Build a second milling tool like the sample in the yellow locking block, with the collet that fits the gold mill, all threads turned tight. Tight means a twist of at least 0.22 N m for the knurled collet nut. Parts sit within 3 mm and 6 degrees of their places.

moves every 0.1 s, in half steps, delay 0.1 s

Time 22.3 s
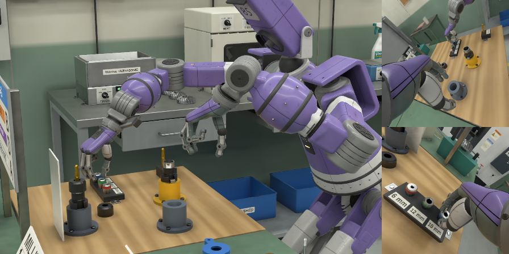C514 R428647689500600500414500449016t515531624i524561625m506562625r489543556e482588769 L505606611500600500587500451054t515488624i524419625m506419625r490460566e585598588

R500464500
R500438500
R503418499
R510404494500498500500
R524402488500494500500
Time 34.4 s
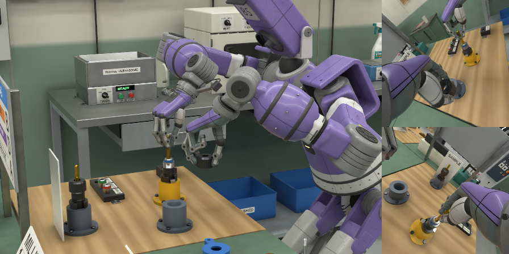C514 R482616660496600497413495450000t515540625i524555626m507555625r489542559e484564747 L505612611500600500587500451032t514477624i523429625m506429625r490457556e588600588

R499526502
R500516500
hold
hold
Rt502508498
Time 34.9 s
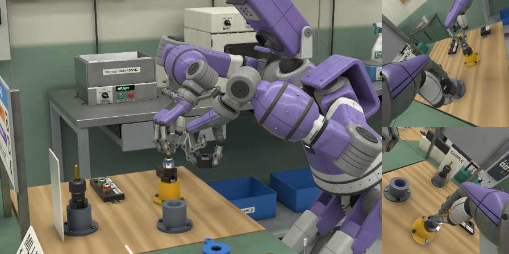C514 R482620660496600497413495450000t515540625i524555626m507555625r489542559e483566746 L505612611500600500587500451032t515477624i523429625m506430625r490457556e588600588

Rt502506498i499496498m499497499
Rt501502500i500499500m500499500
Rt500499500i500501500m500501500
Rt500499500i500501500m501502500
R499496502t500498500i500502500m500502500 L498498504500498500500
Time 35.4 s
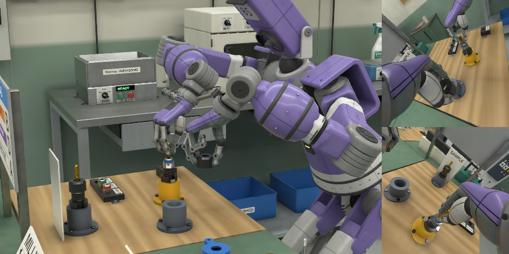C514 R482620660496600497413495450003t515538626i524556626m507556626r489542559e483566746 L505612611500600500587500451032t515477624i523429625m506430625r490457556e588600588

R499478502t500498500i500502500m500503500 L492496516500490500500
R499458502t500494500i500505500m500506500r500500501 L483494534500480500500
R499446506t500490499i499509499m500510499r500499504 L477492549500472500500
R495446513t500488499i499511499m500511500r500499505 L473490558502466501500
R490464533m500507500r500499504 L468488563502464501500
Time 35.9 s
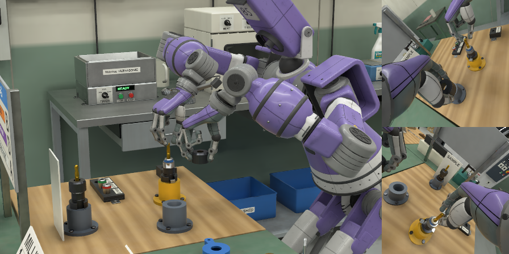C514 R482611661496600497413495450019t515531625i524564626m507565625r490542562e484563747 L502611619500600500594500465032t515477624i523429625m506430625r490457556e584601588

R482482554501498498500i500504500r500499503 L468488564500462500500
R473498580501496498500 L468488564500462500500
R469502596501496498500e506510604 L470490563501462503500
R467504605503496499500 L469490565501462503500
R467504605503494499500 L470488563500464500500
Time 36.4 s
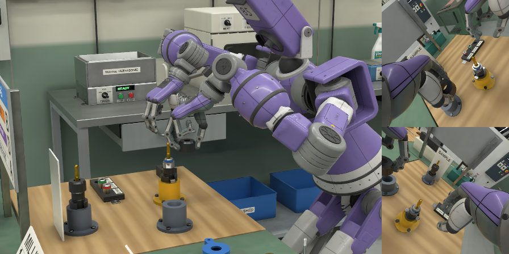C514 R476608679497600497415496448031t515524624i524570625m507570625r490540566e485563765 L494608635499600501600501498032t515477624i523429625m506430625r490457556e569601592

R467506605502494496500 L468488563501464498500e420476534
R467506606502496496500 L468488563502464501500e429456534
R467504605501496498500 L468488563502462501500e435442535
R467504606503496499500 L470490563500462500500e434438543
R466506604503496499500 L474496556500466500500e442446545
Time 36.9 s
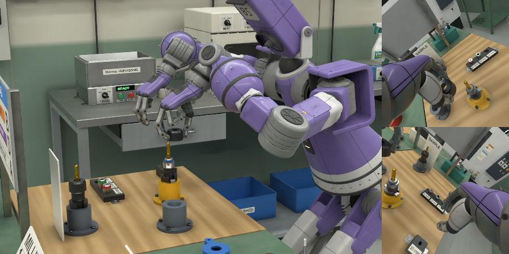C514 R468609706498600498417497444031t515524624i524570625m507570625r490540566e493570793 L486606651499600501595501530032t515477624i523429625m506430625r490457556e550592601

R465506605502496496500 L476504548500472500500e457454537
R466504604501496498500 L485514530502482501500e478466520
R469504596501494498500 L493524514502492501500e495484506
R476504578 L499522502e504494497
R483500552
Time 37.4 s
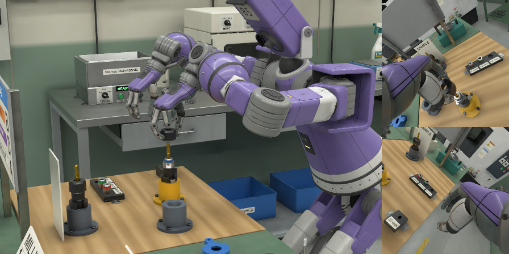C514 R460611732500600499419499441031t515524624i524570625m507570625r490540566e508578813 L482609660499600501588500547032t515477624i523429625m506430625r490457556e541583608

R492502525 L500500500500500500500
hold
hold
hold
L500512500500486500500e495490506
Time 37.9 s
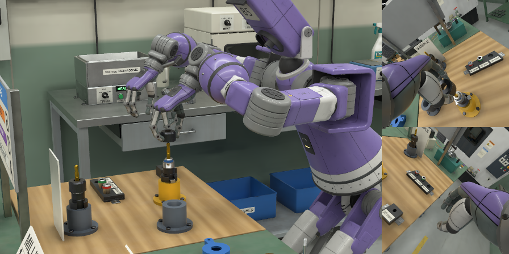C514 R458611737500600499419500441031t515524624i524570625m507570625r490540566e512580816 L482609660499600501588501547032t515477624i523429625m506430625r490457556e541582608

L500524500498472499500e490480511
L500528500498464499500e485480517
L500526500500462500500e482478522
L500528500500462500500e482478522
R500500500 L500528500500462500500e481476524
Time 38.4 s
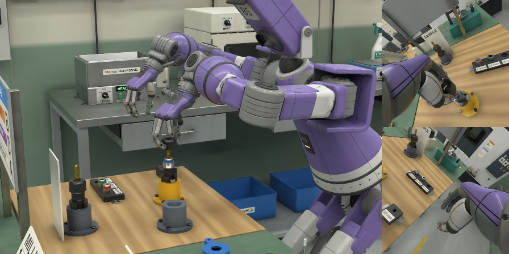C514 R458611737500600500419500441031t515524624i524570625m507570625r490540566e512580816 L482615660499600501573500568032t515477624i523429625m506430625r490457556e538578611

L500526500500460500500e480480526
Re502496501 L500526500500462500500e482478527
L500526500500468500500e486478524
L500528500500476500500e487484521
L502522501500486500500e495488511
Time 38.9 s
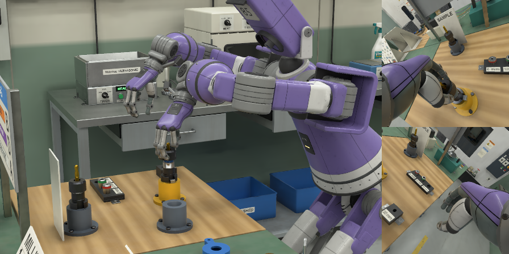C514 R458611737500600500419500441031t515524624i524570625m507570625r490540566e512580816 L481623660498600501548500588032t515477624i523429625m506430625r490457556e534573617

L500518500e499488506
L502514501
L500502500500504500500
L500502500501526498500e514490485
L500502500501554498500
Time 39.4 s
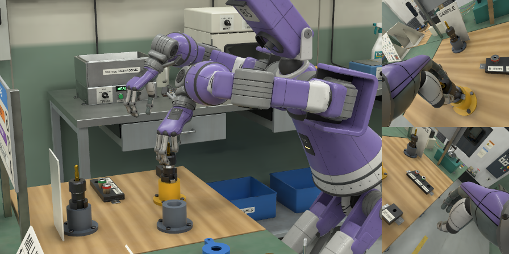C514 R458611737500600499419500441031t515524624i524570625m507570625r490540566e512580816 L482626660498600500547500588032t515477624i523429625m506430625r490457556e533571619

L500504500500584500500
L500504500500602500500
L500502500501614498500
L500504500501614498500e575526435
L500504500502610501500
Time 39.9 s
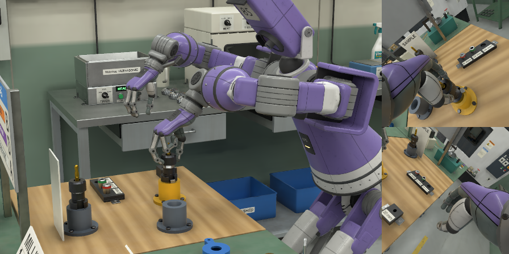C514 R458611736500600499419500441031t515524624i524570625m507570625r490540566e512580816 L482626660500600501596499529032t516477624i523429625m506430625r490457556e546572605

L500502500502608501500
L500502500502600501500
L500504500502598501500
L500504500501596498500e493520501
L500502500501598498500
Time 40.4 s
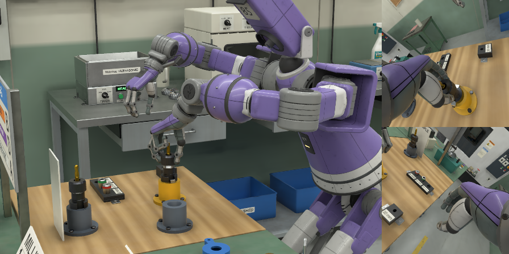C514 R458611737500600499419500441031t515524624i524570625m507570625r490540566e512580816 L482626660501600500576500436032t516477624i523429625m506430625r490457556e557579597

L500502500500600500500t503458481i497525491e457526523
L500504500500606500500
L500504500501610498500
L500502500501614498500e421514563
L500502500501612498500
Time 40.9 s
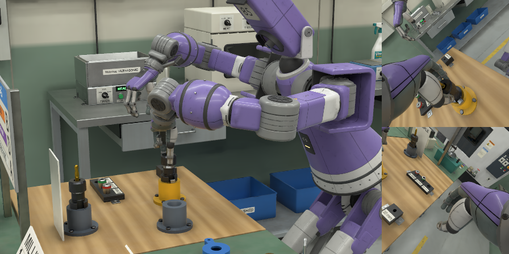C514 R458611737500600500419500441031t515524624i524570625m507570625r490540566e512580816 L482626659501600500505500400032t515477624i523430625m506430625r490457556e546585603

L499502502500598500500
L499502502498572499500
L500502500498542499500
hold
L500502500
